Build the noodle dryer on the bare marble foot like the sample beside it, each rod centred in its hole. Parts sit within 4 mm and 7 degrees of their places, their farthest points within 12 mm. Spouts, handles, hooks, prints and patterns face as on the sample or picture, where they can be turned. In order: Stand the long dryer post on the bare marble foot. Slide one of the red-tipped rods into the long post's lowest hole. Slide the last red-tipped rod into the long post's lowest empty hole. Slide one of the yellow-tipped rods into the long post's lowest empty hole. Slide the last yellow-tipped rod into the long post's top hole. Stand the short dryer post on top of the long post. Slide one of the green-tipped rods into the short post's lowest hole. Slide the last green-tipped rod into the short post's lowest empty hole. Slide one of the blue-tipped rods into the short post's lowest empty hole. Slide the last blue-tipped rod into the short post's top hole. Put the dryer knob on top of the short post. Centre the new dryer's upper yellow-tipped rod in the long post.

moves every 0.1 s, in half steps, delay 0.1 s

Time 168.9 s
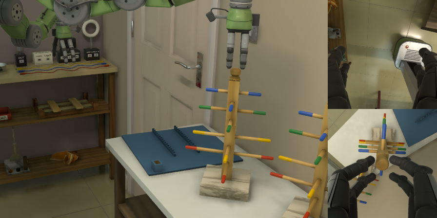C521 R553577557501600500516500599023t518480647i518520647m482520647r482480647e479533573 L389630767500600500554500416126t518574647i518426647m482426647r482574647e368592697

R476498505501498502500t500505500i500495500m500495500r500505500
R480498504t500505500i500495500m500495500r500505500
R485500500t500505500i500495500m500495500r500505500
R492500500t500505500i500495500m500495500r500505500
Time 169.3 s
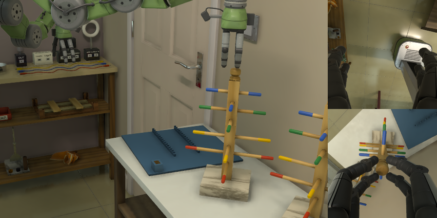C521 R549577558500600500515500599009t519488647i518513647m482513647r482487647e476535573 L389630767500600500554500416126t518574647i518426647m482426647r482574647e368592697

Rt500505500i500495500m500495500r500505500
R496502501t500505500i500495500m500495500r500505500
R496504499t500505500i500495500m500495500r500505500
R496508499t500501499i500499499m500498499r500502499
